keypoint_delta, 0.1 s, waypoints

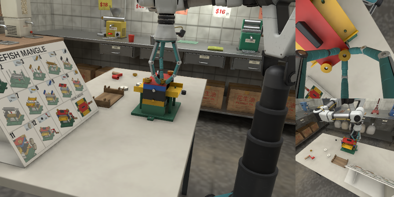R 72 261 939, 2 100 -2, 11 -3 -99, 21, tips 0 -18 198, 14 8 199, -14 8 199. Base. Camera 413, 2 34 94, 100 -6 0

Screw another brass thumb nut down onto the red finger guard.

R500501500500499486501500515t500505499i493496498m507496498 B500500500
